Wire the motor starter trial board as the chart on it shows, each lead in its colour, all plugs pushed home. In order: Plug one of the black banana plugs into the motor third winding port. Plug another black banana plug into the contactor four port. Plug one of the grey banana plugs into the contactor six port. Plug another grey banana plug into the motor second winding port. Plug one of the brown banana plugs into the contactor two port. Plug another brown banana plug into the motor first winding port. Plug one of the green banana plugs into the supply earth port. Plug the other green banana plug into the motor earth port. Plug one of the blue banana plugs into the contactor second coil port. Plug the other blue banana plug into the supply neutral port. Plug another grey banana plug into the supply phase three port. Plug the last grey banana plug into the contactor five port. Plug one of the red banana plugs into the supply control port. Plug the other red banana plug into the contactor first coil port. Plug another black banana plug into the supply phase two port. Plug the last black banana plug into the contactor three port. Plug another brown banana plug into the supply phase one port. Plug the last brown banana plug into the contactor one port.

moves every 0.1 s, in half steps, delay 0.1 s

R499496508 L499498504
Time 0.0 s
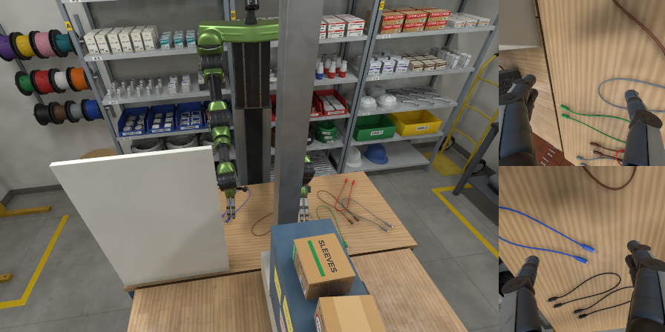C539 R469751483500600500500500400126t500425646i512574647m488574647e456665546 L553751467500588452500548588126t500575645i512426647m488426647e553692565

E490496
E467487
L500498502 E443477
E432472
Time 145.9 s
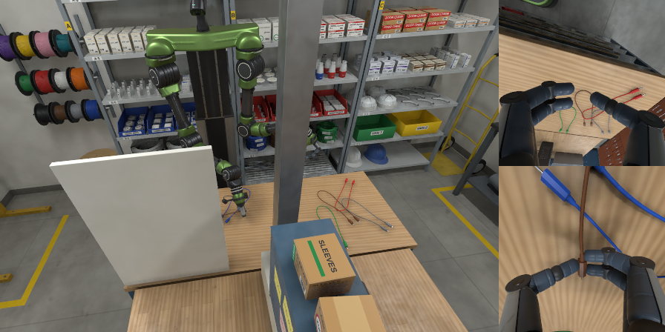C539 R480771488511599505474498597005t500488627i512511629m488511630e410710565 L577740562507597478595500531021t500520630i512482630m488481630e487716611

R405406464496536510500t500507496m500492496
R391408460494542512500t500509495i500493497
R383412457494546512500m500491495
R379414455492548512500
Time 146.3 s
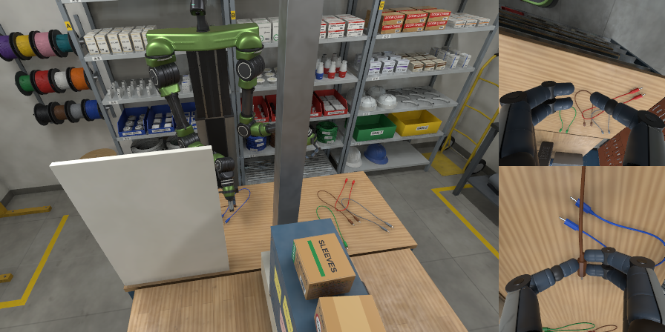C539 R466755483507600500493500600006t500488627i512511629m488511630e406711566 L577740562507597478595500531021t500520630i512482630m488481630e487716611

R377416455492550510500t500509495
R375418455492552510500
R375420453492554510500
R375422453492554510500
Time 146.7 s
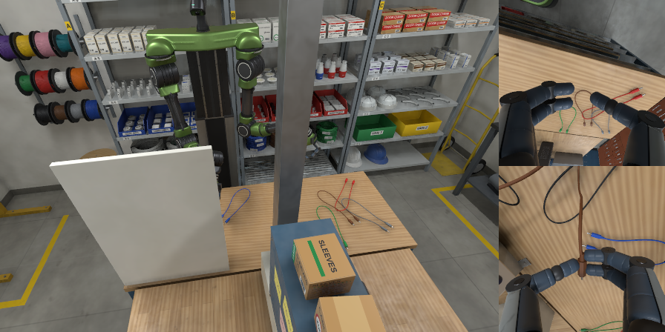C539 R446741475501600495521505598005t500488627i512511630m488511630e403711564 L577740562507597478595500531021t500520630i512482630m488481630e487716611

R373424451492554510500
R371426451492556510500
R369428451490556508500
R367434451490558508500
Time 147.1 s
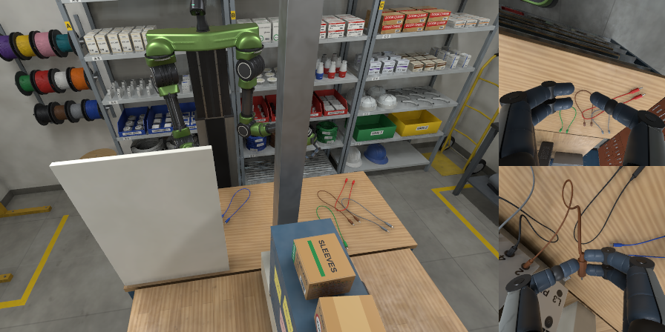C539 R425728467494599492549510586005t500488627i512511630m488511630e402709558 L577740562507597478595500531021t500520630i512482630m488481630e487716611

R367438449488558508500
R365442449488558508500
R363448449488558508500
R363454449486558506500
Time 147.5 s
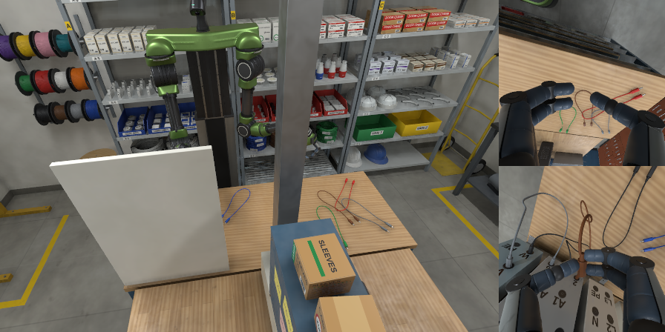C539 R403718458486598489574517564005t500488627i512511630m488511630e400706549 L577740562507597478595500531021t500520630i512482630m488481630e487716611

R369464447486556506500
R381474445488552506500t500508496m500492496
R409484440490540506500t500507496i500494497
R441494437492528504500t500508496i500493497
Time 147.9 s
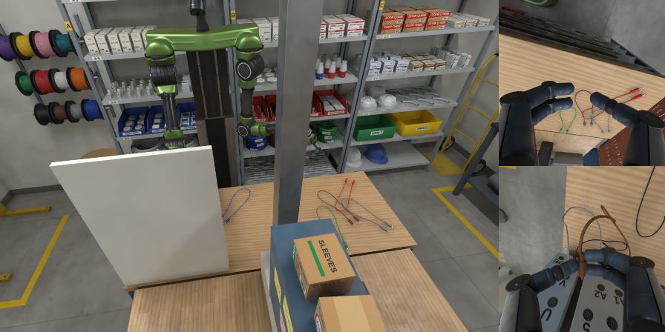C539 R381711449479597488590524535005t500488627i512511630m488511630e395700538 L577740562507597478595500531021t500520630i512482630m488481630e487716611

R473502435t500509495i500492496m500491495
R493506438
R503506450
R505506464
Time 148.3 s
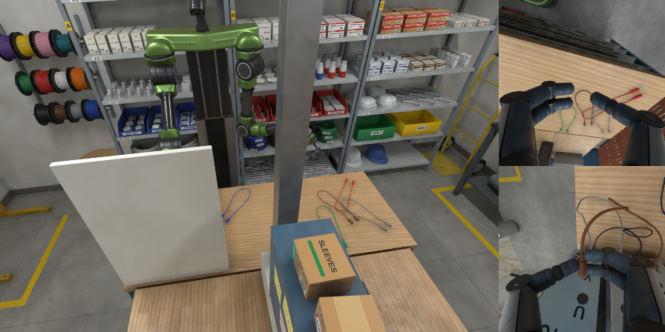C539 R373711438476596488594526523005t500488627i512510630m488511630e393694529 L577740562507597478595500531021t500520630i512482630m488481630e487716611

R504502480t500508496i500494497m500492496
Rt500506497i500495498m500493497
hold
hold
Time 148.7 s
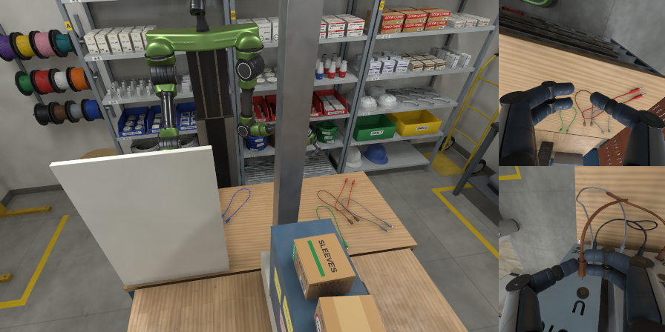C539 R374712433476596487594526523006t500488627i512511630m488511630e394690525 L577740562507597478595500531021t500520630i512482630m488481630e487716611

Ri500495497
hold
R500500502
R502500502
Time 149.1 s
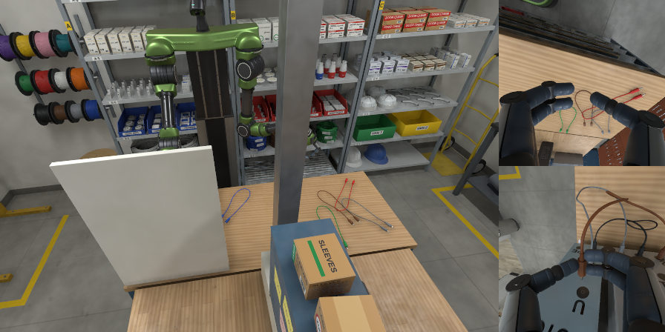C539 R374712433476596487594526523006t500488628i512511630m488511631e394690525 L577740562507597478595500531021t500520630i512482630m488481630e487716611

hold
R500498504500502500500
hold
hold
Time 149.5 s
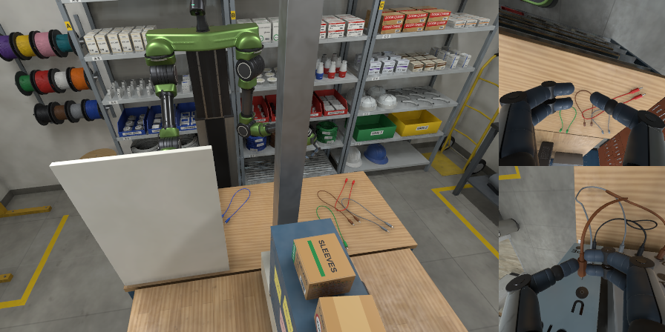C539 R374712433476596487594526523006t500488628i512511630m488511631e394690526 L577740562507597478595500531021t500520630i512482630m488481630e487716611

hold
R502498488502498502500
R503496474502496502500
R503496468
R503496470
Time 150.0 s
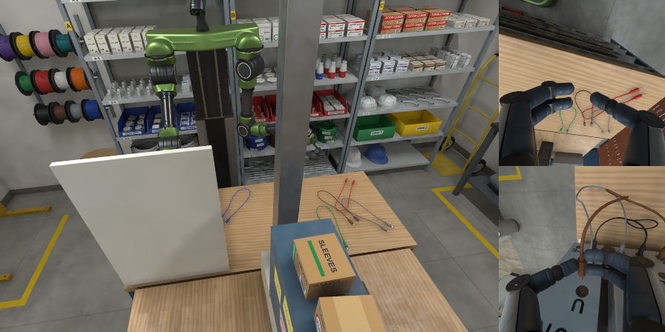C539 R375712431475596488593527524006t500488628i512511630m488511631e394689524 L577740562507597478595500531021t500520630i512482630m488481630e487716611

R503498476
R504498478
R502498482
R502498486
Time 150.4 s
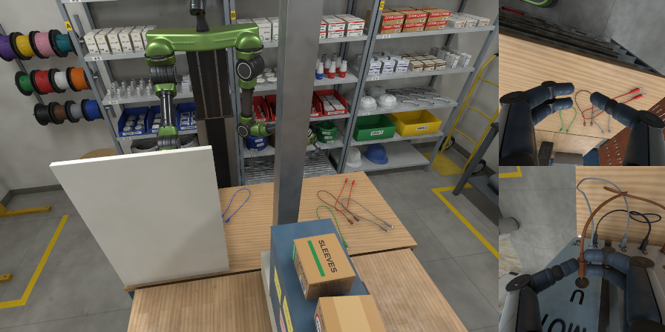C539 R375712426475596488593527524006t500488628i512511630m488511631e395685520 L577740562507597479595500531021t500520630i512482630m488481630e487716611

R500498492
R500498496
Rt500508496i500494497m500492496
Rt500509495i500493496m500491495
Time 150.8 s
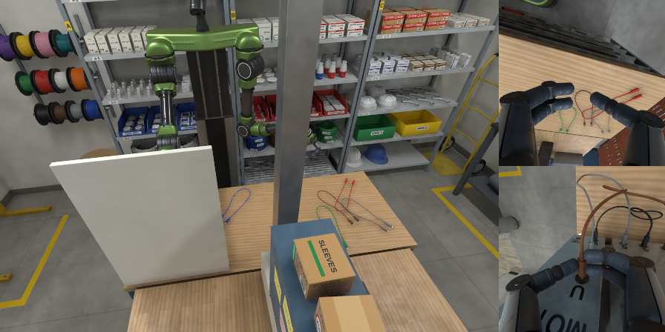C539 R376712424475596488593527524006t500488627i512511630m488511631e395683519 L577740562507597478595500531021t500520630i512482630m488481630e487716611

Rt500510495i500492496m500490495
hold
R500498496t500513492i500489494m500487493
R502498490t500514490i500488493m500486492
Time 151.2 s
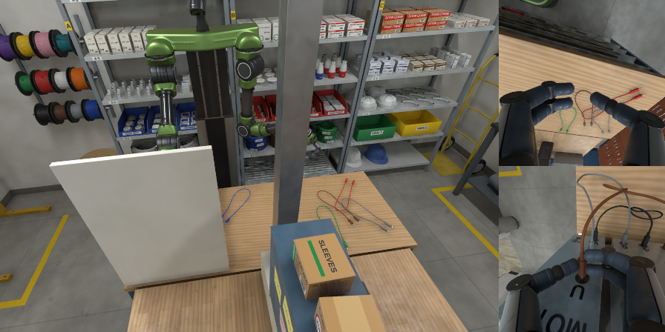C539 R376712424475596488593527524005t500489627i512511630m488511631e395683518 L577740562507597478595500531021t500520630i512482630m488481630e487716611

R502498484
R502498482
R504498480
R504498478
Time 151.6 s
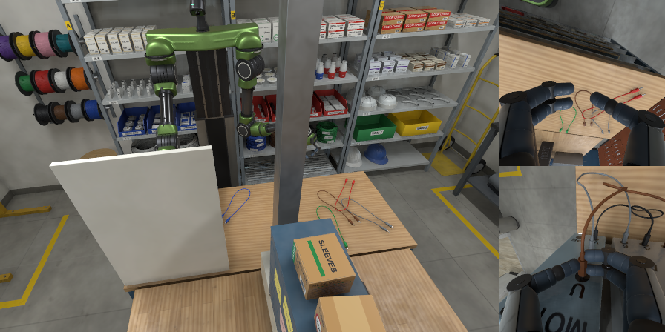C539 R376712423475596488593527524004t500490626i512511630m488511631e395681517 L577740562507597478595500531021t500520630i512482630m488481630e487716611

R503498476
hold
R502498480
R500498488
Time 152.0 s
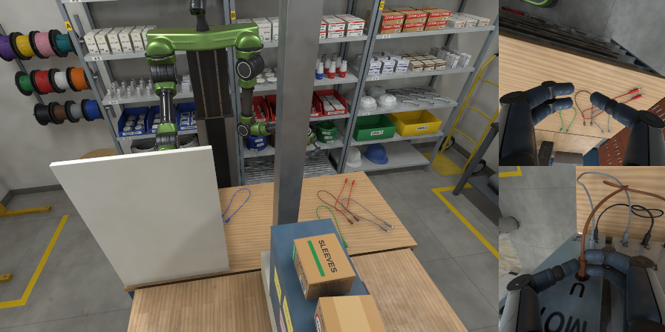C539 R376712423475596488593527524004t500490626i512511630m488512631e395680516 L577740563507597478595500531021t500520630i512482630m488481630e487716611

R500498492
hold
hold
hold
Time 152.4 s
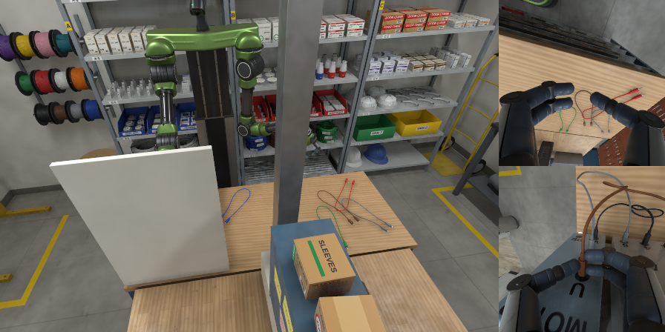C539 R376712423475596488593527524004t500490626i512511630m488511631e395681517 L577740562507597478595500531021t500520630i512482630m488481630e487716611

hold
R500498496t500511493i500489494m500488493
R500498500t500504498i500495497m500494496
R500498496t500496502i500503500m500502499
R502498492t500493503i500505500m500505500
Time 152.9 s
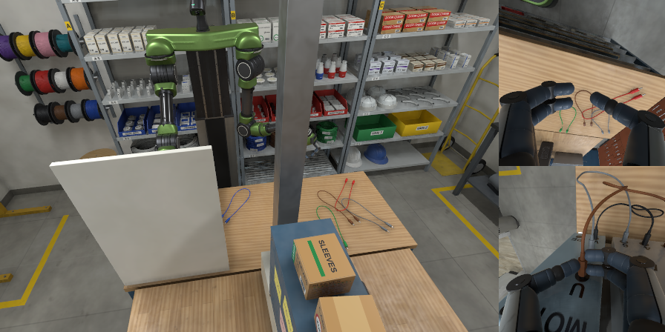C539 R376712423475596488593527524005t500489626i512511630m488512631e395682517 L577740562507597478595500531021t500520630i512482630m488481630e487716611

R500498494498500500500t500493503i500505500m500505500
R500500502t500494502i500504500
R498500510496500498500t500498501i500502500
R498500512496500498500
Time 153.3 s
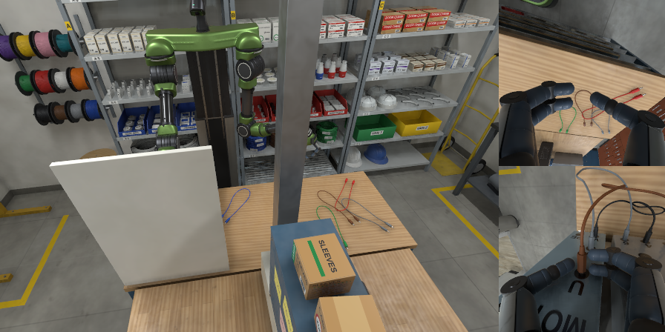C539 R376712421475596487593527524018t500481630i512517630m488517630e395681517 L577740561507597479595500531021t500520630i512482630m488481630e487716611

R496500510496500498500t500501500i500499500
R498500506
R498500504m500499500
hold
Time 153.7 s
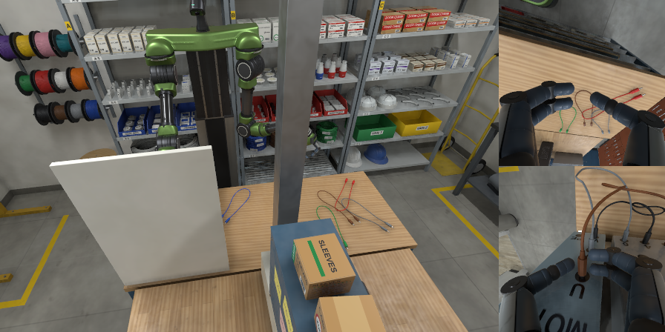C539 R376713423476596485593527524018t500482630i512517630m488517630e395683519 L577740562507597478595500531021t500520630i512482630m488481630e487716611

hold
hold
hold
hold
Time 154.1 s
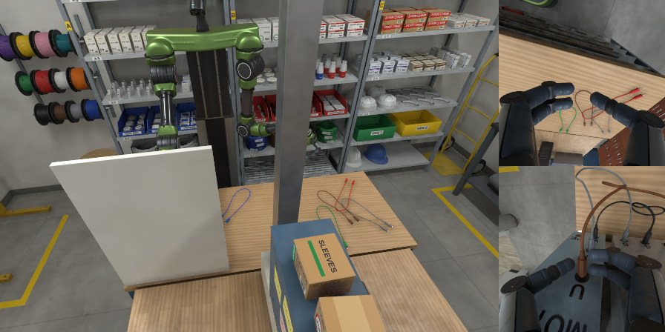C539 R376713423476596485593527524017t500482630i512516630m488516630e395684519 L577740562507597478595500531021t500520630i512482630m488481630e487716611

Rt500502500i500499500m500499500
Rt500505500i500495500m500495500
Rt500505500
Rt500505500i500495500m500495500
Rt500501500i500495500m500499500
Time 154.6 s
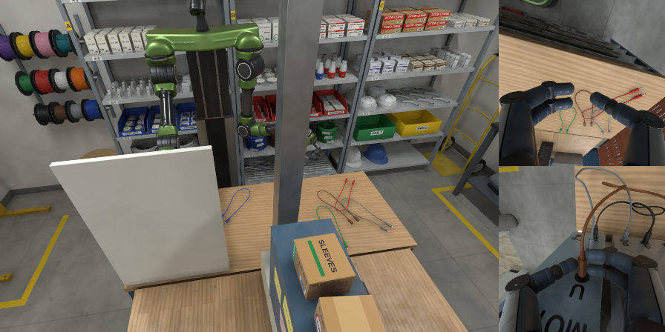C539 R376713423476596485593527524009t500486630i512513631m488513631e395684519 L577740562507597478595500531021t500520630i512482630m488481630e487716611

Rt500503498i500498499m500498499
Rt500508495i500495497m500494497
Rt500513491i500493495m500491495
Ri500492495
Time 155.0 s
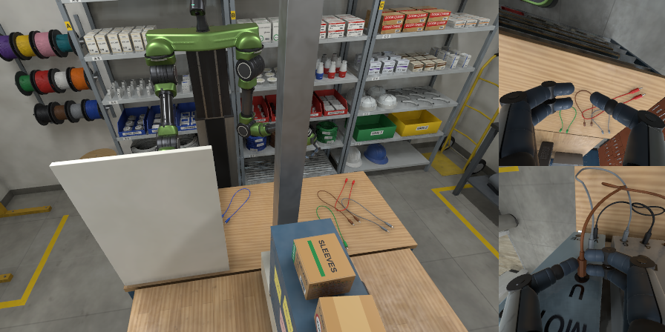C539 R376713423476596485593527524007t500487630i512511631m488512631e395684519 L577740562507597478595500531021t500520630i512482630m488481630e487716611

Ri500491495m500491495
Rt500511493
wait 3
R500498500t500513492i500490495m500489495
R500498498t500515489i500488493m500488493
R502498494m500487493
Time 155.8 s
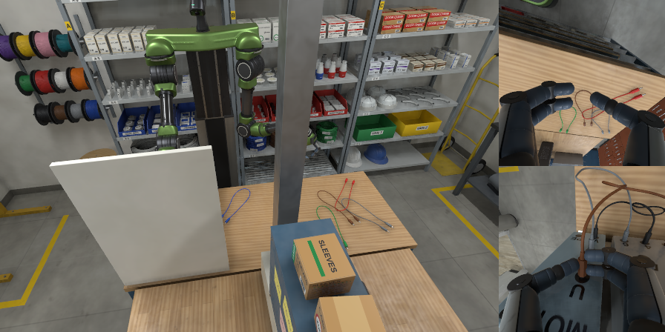C539 R376713423476596485593527524005t500489628i512511630m488511630e395684519 L577740562507597478595500531021t500520630i512482630m488481630e487716611

R502496488t500515489
R504496484
R504496482498500500500
R504498482
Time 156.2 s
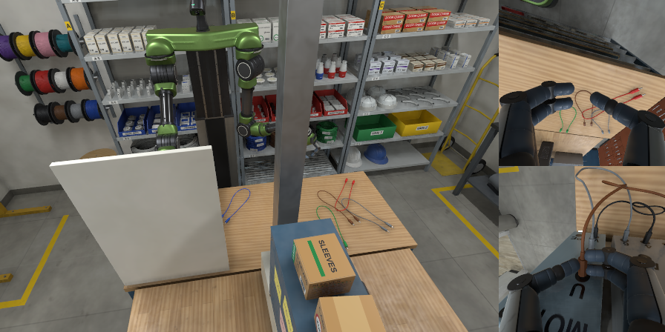C539 R376713422476596485593527524005t500489628i512511630m488512630e395682518 L577740562507597478595500531021t500520630i512482630m488481630e487716611

hold
R500498496
R500498502
R500498504
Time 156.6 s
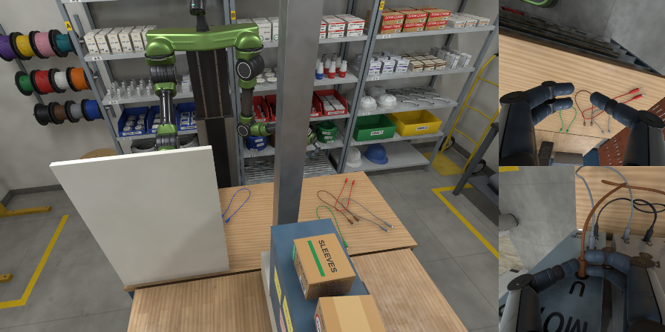C539 R376713421476596485593527523005t500489627i512511630m488512630e395681517 L577740562507597478595500531021t500520630i512482630m488481630e487716611

hold
hold
hold
hold
hold
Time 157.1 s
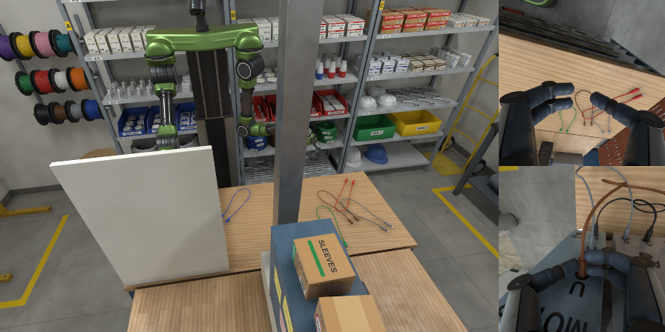C539 R376713421476596484593527523005t500489627i512511630m488512630e395682518 L577740562507597478595500531021t500520630i512482630m488481630e487716611

L498492486500502500500
R500498504t500509494i500492496m500492495 L495484464502504500500
Rt500499499i500501499m500500498 L493468430502508502500
R500498506t500492502i500507501m500506500 L488456400504510504500
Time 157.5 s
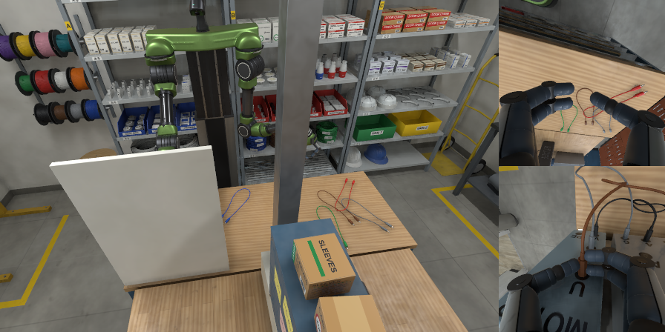C539 R376713421476596485593527523005t500489628i512511630m488512630e395682518 L577739559507597479595499530021t500520630i512482630m488481630e488716610

R500496506t500491502i500508501m500507501 L485446378504512504500
R500496508t500492502i500507501m500507501 L481442366504512502500
R498496514t500497501i500503501m500503501 L481438360504512502500
R497494524m500501500 L479436358502512502500
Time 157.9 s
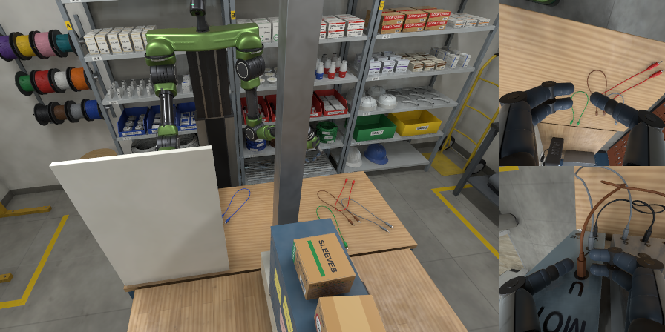C539 R376712422476596485593527523022t500480630i512519631m488519631e395683518 L574730538505598481597500524021t500520630i512482630m488481630e500716601

R493492540 L479434358502512504500
R491490554i500499500 L479436358502512504500
R492486572 L481436358504512502500
R490482584 L481436360504512502500
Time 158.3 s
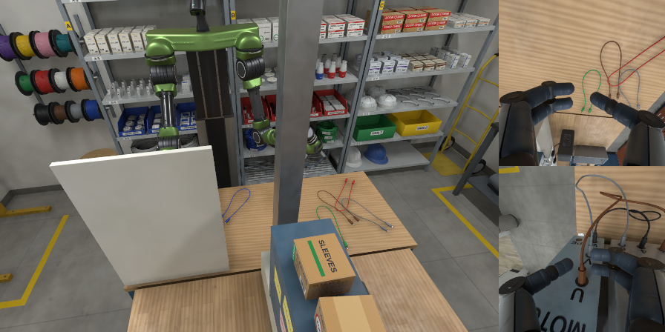C539 R375711428476596484593527523022t500480630i512519631m488519631e395687523 L571720513502599483599501517021t500520630i512482630m488481630e511712583

R480474598500502494500 L481436360502512502500
R466466607500502488500 L479436360502512502500
R444460609497500476500 L479436360502512500500
R426454610495498466500 L479434360502512500500
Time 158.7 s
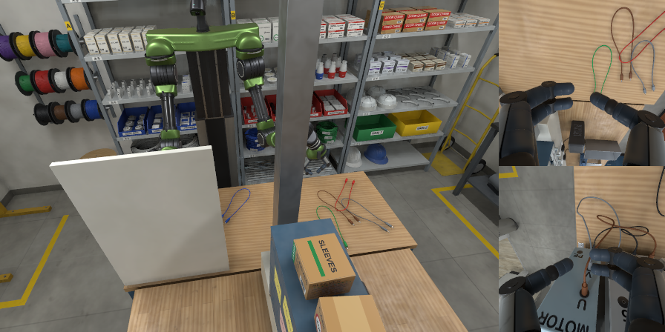C539 R372707444480597484595523523021t500480630i512518631m488519631e392697532 L568710489500599486599502510021t500520630i512482630m488481630e517703563

R410450608493494460500 L479436364502512500500
R402448606489490460500 L479440372500510500500
R398448606483486462500 L484452398500508500500
R398448606479484468500 L490464428
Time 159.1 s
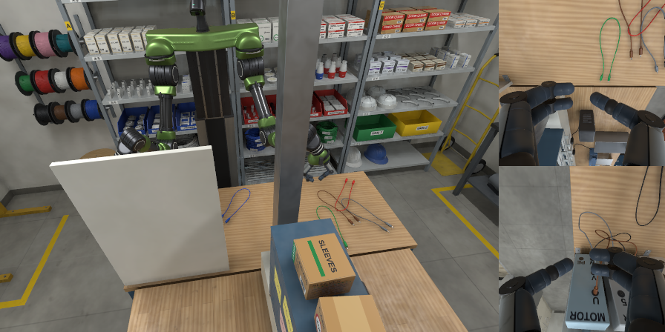C539 R358699462502598478597503526021t500480630i512518631m488519631e382703541 L564699466499599488600502504021t500520630i512482630m488481630e520689544

R400446608475480477500 L495480460
R404448608474478483500 L500490484498502500500
R408450604474476491500
R414452596474478497500
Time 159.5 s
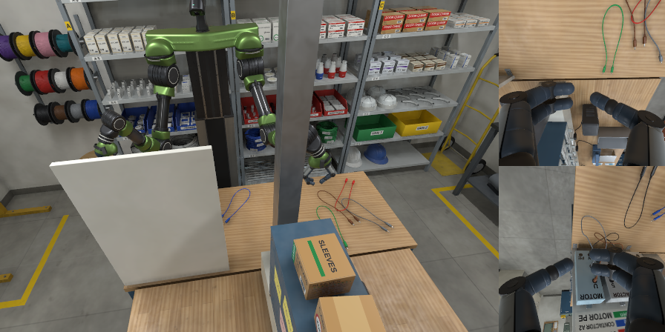C539 R344691477518593467593495535021t500480630i512518631m488519631e370706551 L563696459498599488600502502021t500520630i512482630m488481630e520681537

R430462578478482500500
R449472557484486502500
R473484533 L500500502
hold
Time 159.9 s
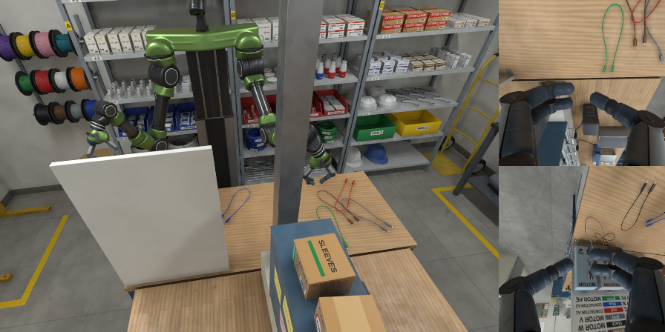C539 R330684491523587457588500547021t500480630i512518631m488519631e362708559 L563696459498599488600502501021t500520630i512482630m488481630e521681537

hold
hold
R500498504
hold
hold
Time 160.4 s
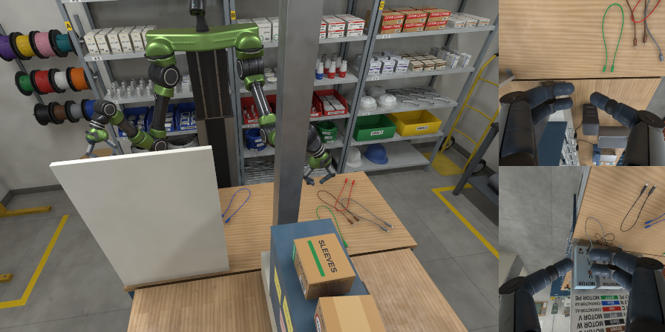C539 R330684492523587457588500548021t500480630i512518631m488519631e361708560 L563696459498599488600502501021t500520630i512482630m488481630e521681537

hold
L504498504
hold
hold
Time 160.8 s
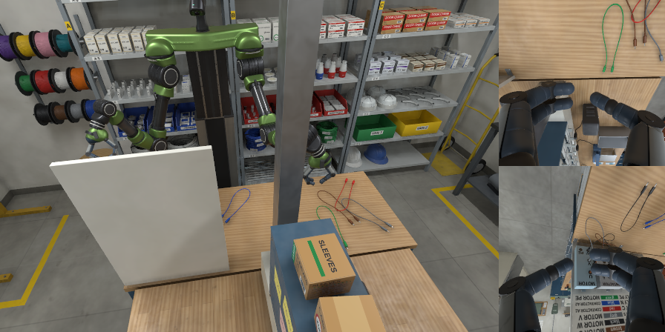C539 R330684492523587457588500548021t500480630i512518631m488519631e361708560 L563696459498599488600502501021t500520630i512482630m488481630e521681537

L502500504
hold
hold
B500503500
B500514500
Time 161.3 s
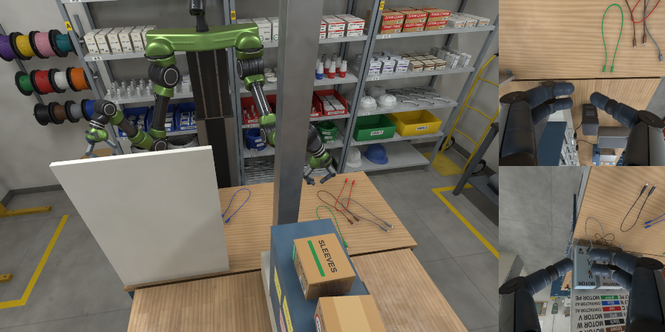C539 R330684492523587457588500548021t500480630i512518631m488519631e361708560 L564696459498599488600502502021t500520630i512482630m488481630e521681537

R504498502498500500500 B499530500
R512494504 L512502504500500500500 B499542500
L520504508 B499547501
B499545501
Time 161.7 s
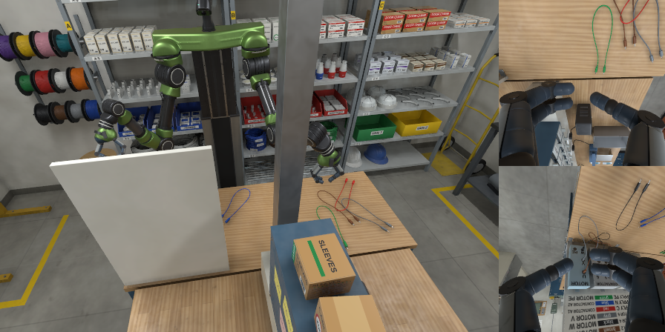C539 R342684494524587456588500548021t500480630i512518631m488519631e372708562 L576696461499599488600501502021t500520630i512482630m488481630e532681539

B499535501
B500519500
hold
hold
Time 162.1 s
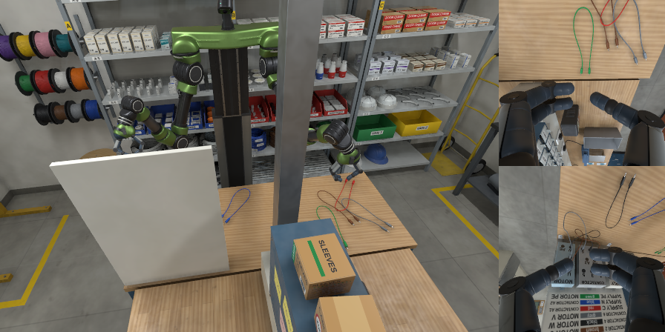C539 R359682497523587456588501548021t500480630i512518631m488519631e387708565 L593697465498599487600502502021t500520630i512482630m488481630e547682542

hold
hold
hold
hold
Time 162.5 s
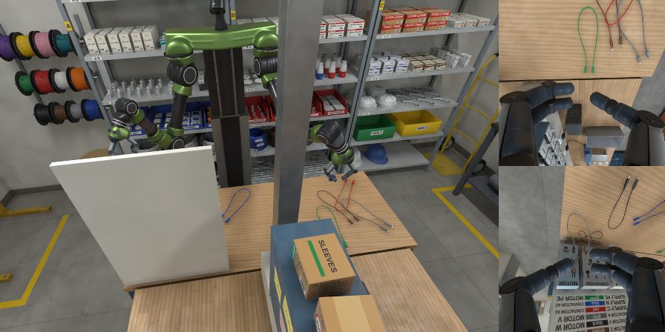C539 R353684496524587456588500548021t500480630i512518631m488519631e387708565 L588696463499599488600501502021t500520630i512482630m488481630e546682542

hold
hold
hold
hold
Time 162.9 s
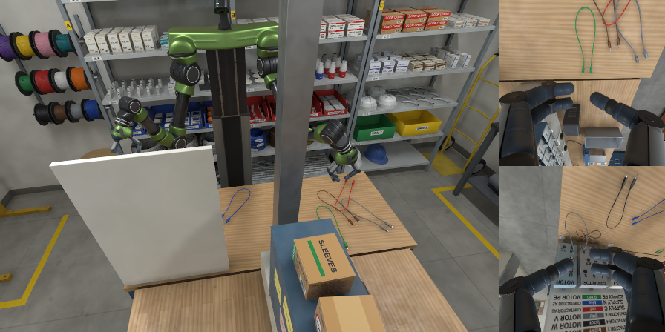C539 R356683496523587456588501548021t500480630i512518631m488519631e387708565 L590696464499599488600502502021t500520630i512482630m488481630e546682542

hold
hold
hold
R504500504 L502502504
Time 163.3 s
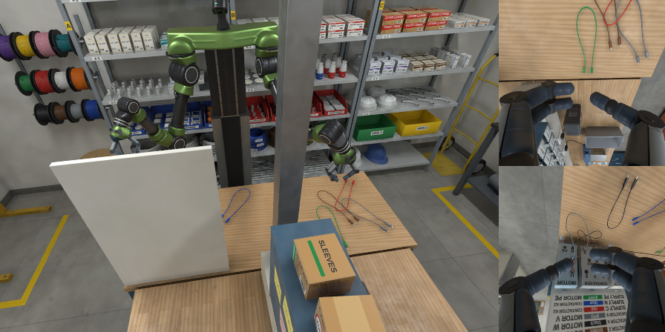C539 R355684496524587456588500548021t500480630i512518631m488519631e387708565 L589696464499599488600501502021t500520630i512482630m488481630e546681542

R500508502e500510498 L500510502e500508498
R498522502e500522498 L498520502e500520498
R498534502e500536496 L498532502e500532498
R500544502e500546498 L500544502e500542498
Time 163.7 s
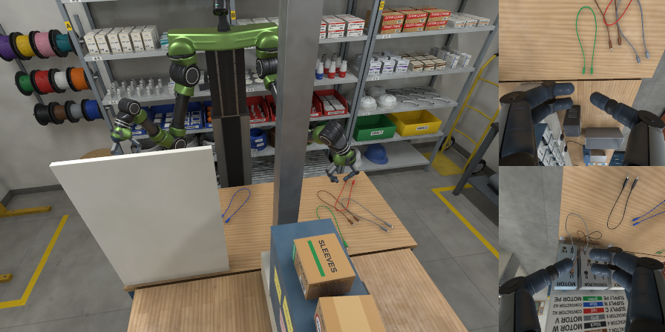C539 R355686496524587456588500548021t500480630i512518631m488519631e387710565 L589699464499599488600501502021t500520630i512482630m488481630e546683542

R502556502e504552502 L502556502e500550500
R502562504e508558506 L502564504e500556502
R502560504e506556504 L502560504e500554500
R500554504e502554500 L500554504e500552500
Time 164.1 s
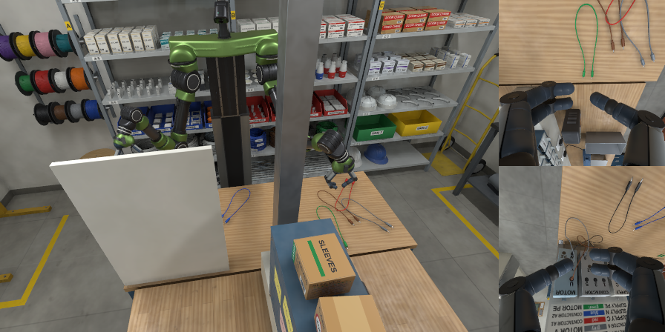C539 R355696496524587456588500548021t500480630i512518631m488519631e388718566 L590708464499599488600502502021t500520630i512482630m488481630e546691542

R500552502e500552498 L500550502e500550498
R500552502e500552498 L500552502e500550498
R500554502e502554500 L500554502e500552498
R500552502e500552498 L500552502e500550498
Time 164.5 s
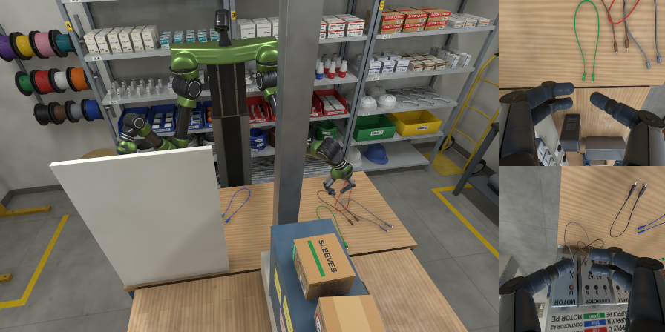C539 R355705496524587456588500548021t500480630i512518631m488519631e388727566 L590717464499599488600501502021t500520630i512482630m488481630e546701542

R500552502e500552498 L500552502e500550498
R500550502e500552496 L500548502e500550498
R500550502e500552498 L500550502e500550498
R500548502e500552498 L500548502e500550498
